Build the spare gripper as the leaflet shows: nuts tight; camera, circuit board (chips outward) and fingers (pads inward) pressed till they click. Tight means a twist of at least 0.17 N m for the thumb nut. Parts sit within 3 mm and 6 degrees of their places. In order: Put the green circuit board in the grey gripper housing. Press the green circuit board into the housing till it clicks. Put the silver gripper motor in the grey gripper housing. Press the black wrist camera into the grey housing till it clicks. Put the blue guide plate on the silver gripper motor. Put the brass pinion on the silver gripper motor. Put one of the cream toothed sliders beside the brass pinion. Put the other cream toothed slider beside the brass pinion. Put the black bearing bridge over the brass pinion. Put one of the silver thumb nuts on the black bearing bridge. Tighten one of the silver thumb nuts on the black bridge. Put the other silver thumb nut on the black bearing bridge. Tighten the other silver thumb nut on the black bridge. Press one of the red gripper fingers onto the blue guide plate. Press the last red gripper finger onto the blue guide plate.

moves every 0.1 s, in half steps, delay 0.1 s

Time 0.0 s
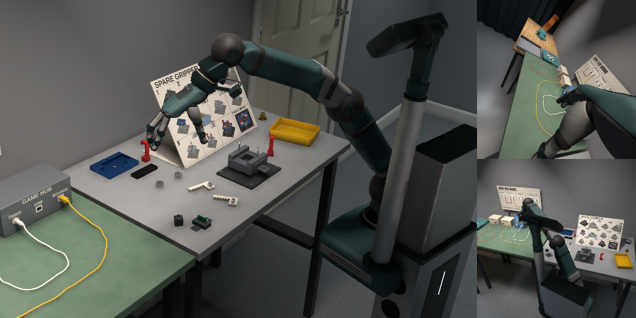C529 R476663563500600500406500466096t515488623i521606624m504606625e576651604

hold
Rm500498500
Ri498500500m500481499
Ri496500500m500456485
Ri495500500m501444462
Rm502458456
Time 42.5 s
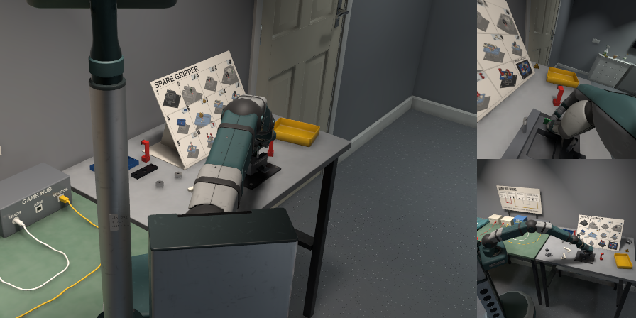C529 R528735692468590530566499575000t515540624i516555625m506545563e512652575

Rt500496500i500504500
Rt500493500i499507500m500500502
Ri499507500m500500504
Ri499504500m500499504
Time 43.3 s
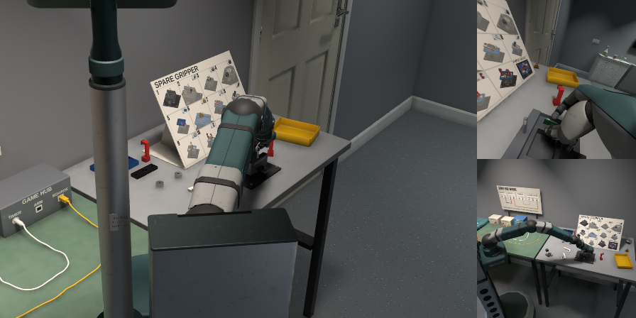C529 R528735692468590530566499575007t515531624i515562626m507544571e512652575

R500478500m500500502
R495474493498500502500
R484484483493500503500m500500502
R482496483493500503500
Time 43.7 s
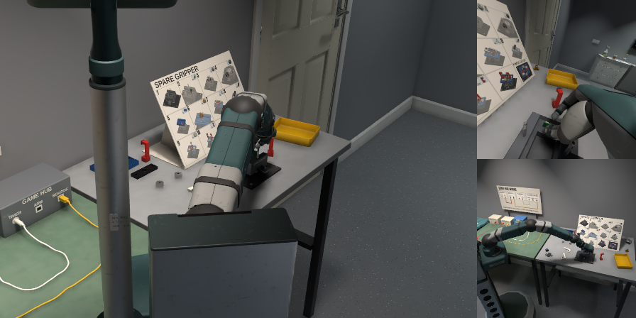C529 R528732692468590530566499575007t515531624i515562626m507544573e512649574

R489498492
R496504497498500502500
R500506500
R500510500
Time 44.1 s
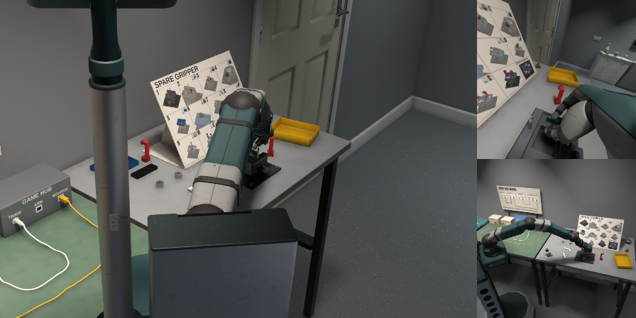C529 R525731690466590527566502575007t515531624i515562626m507544574e511647574

R500512500
hold
hold
hold
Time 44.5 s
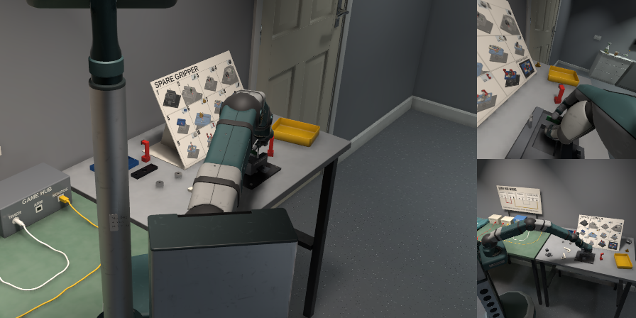C529 R526733690466590527566502575007t515531624i516562626m507544574e511648574

R500506498
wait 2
R498492500
R498478498
R500466500
R500466500
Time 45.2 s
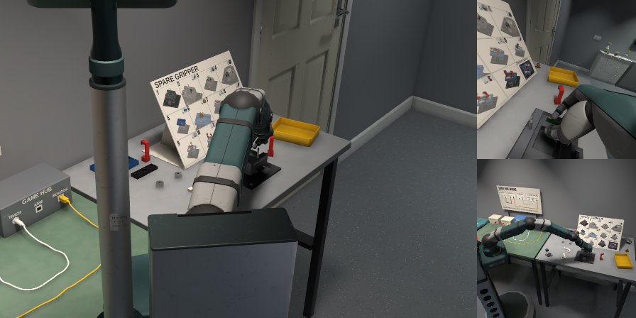C529 R525730690466590527566503575007t515531624i515563626m507544574e511646573

R500478500
hold
hold
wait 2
R500510500
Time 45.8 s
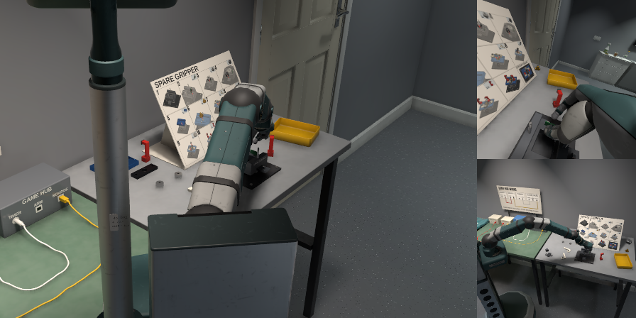C529 R525726690466590527566503575007t515531624i515563626m507544574e511644573

R500520500
R500526502
R500524502
R500518500
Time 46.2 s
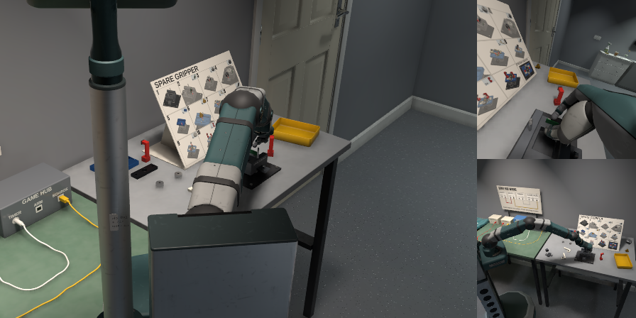C529 R525730690466590527566503575007t515531624i515563626m507544574e511646573

R500512498
R500512498
R500512500
R500510500
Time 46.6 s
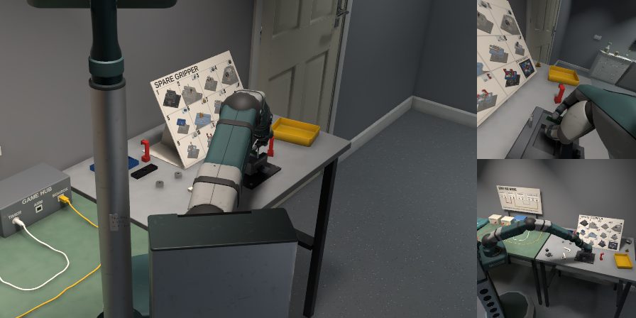C529 R525733690466590527566503575007t515531624i515562626m507544574e511647574

R500508500500500500500
R498508500
hold
hold
R498494498
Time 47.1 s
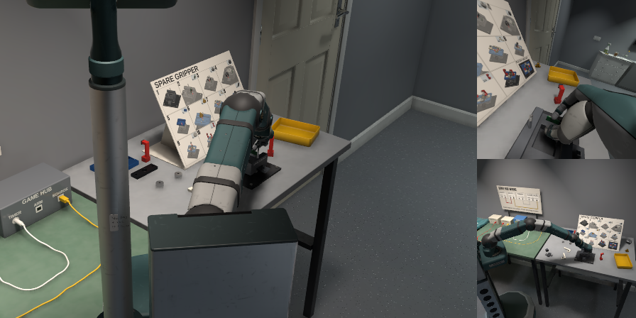C529 R526733690466590528566502575006t515531624i516562625m507544574e511648574

R498478498
R500466500
R500464500
R500478500
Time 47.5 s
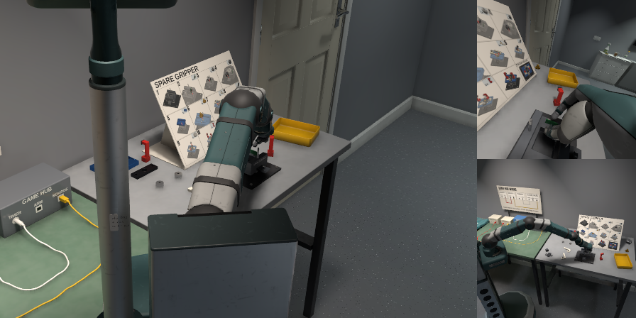C529 R525728690466590527566502575007t515531624i515563626m507544574e511645573

hold
hold
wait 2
R489480490500498500500
R475462476
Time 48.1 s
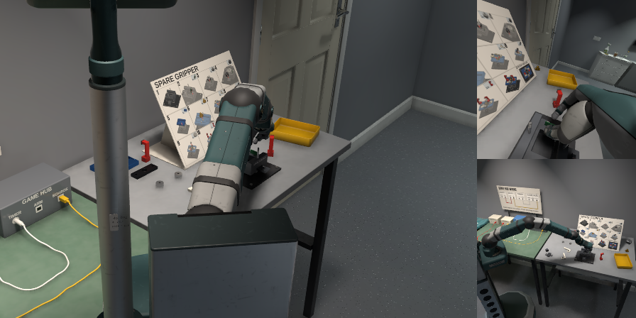C529 R525726690466590527566502575007t515531624i515563626m507544574e511644573

R451460450500494500500
R434476431498492500500
R437488436498492500500
R447494449498494500500
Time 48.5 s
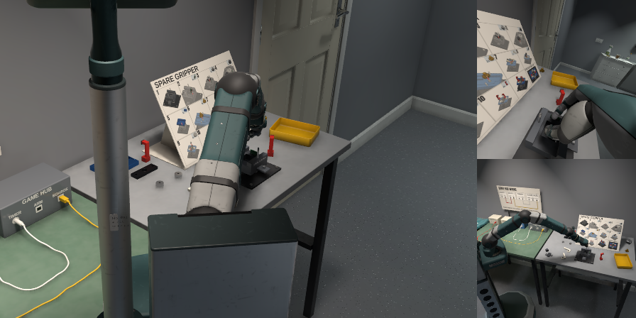C529 R517720681465590526564502577007t515531624i515563626m507544574e507631566

R454496457498494500500
R454494458498494500500
R456492459500494500500
R456494459500494500500
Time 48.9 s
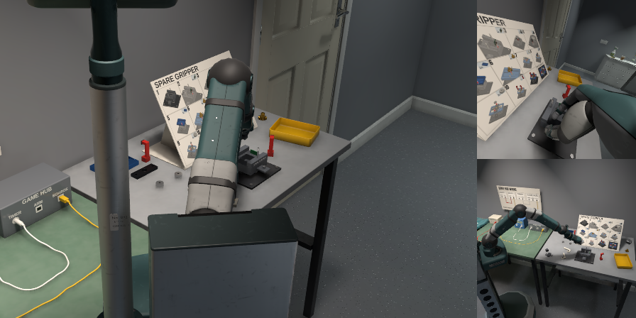C529 R507718670464590524560502580007t515531624i515563626m507544574e503622560

R456494459498494500500
R456494459498494500500
R456494459498494500500
R456494459500492500500
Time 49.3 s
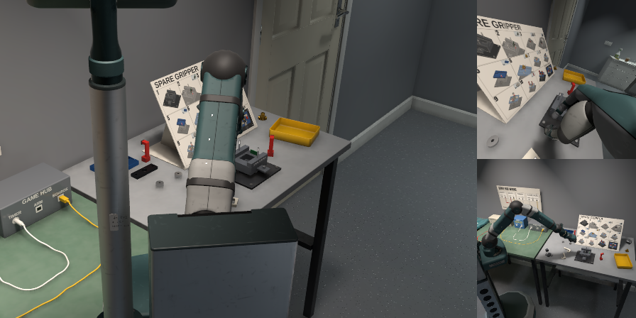C529 R498717662463590522556502583007t515531624i515563626m507544574e500616555

R458492459500492500500
R456494457500492500500
R456494459498492500500
R456494459498492500500
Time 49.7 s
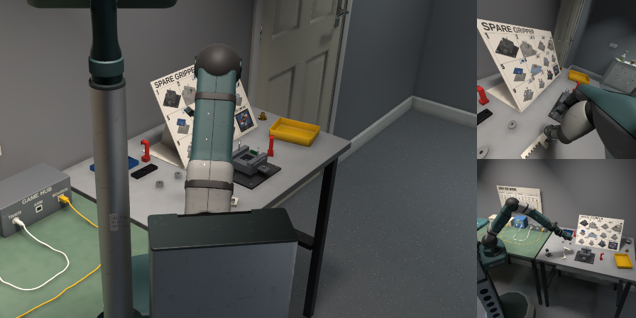C529 R490716653462590521552502586007t515531624i515563626m507544574e496611549

R456492459500492502500
R456494459500492502500
R456494459500492500500
R456494459500492500500
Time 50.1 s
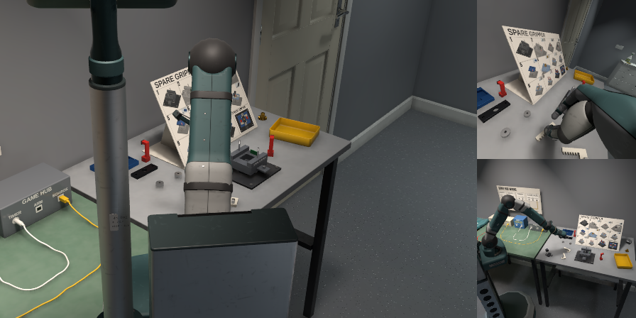C529 R481714644461590518547502588007t515531624i515563626m507544574e494606544

R456494459498490500500
R456492459498490500500
R454492458500490500500
R456494457500490500500
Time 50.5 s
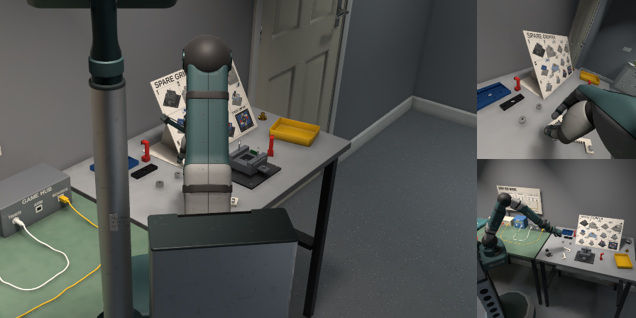C529 R472713635460590515541503591007t515531624i515563626m507544574e491603538

R456494457500490500500
R456494459498490502500
R454494458500490502500
R454494458500490500500
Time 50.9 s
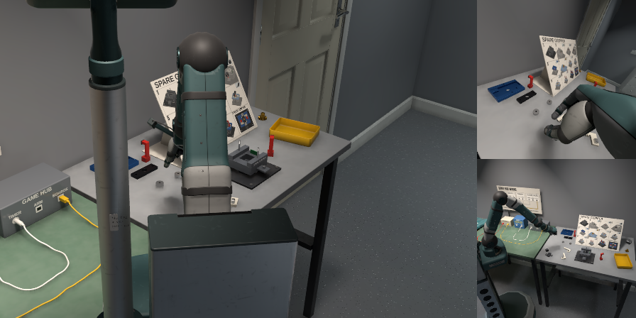C529 R464712626459590513535502594007t515531624i515563626m507544574e489600533

R456494459500488500500
R456494459498488500500
R456496457498488500500
R454498457500488500500
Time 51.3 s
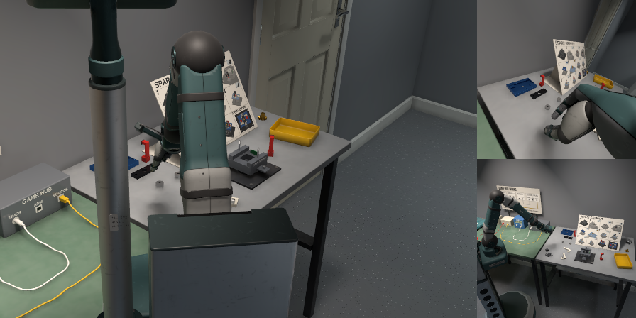C529 R455710617458590510527502596007t515531624i515563626m507544574e487598527

R454498457500488502500
R454498457500488502500
R454498458500488500500
R454500458500486500500
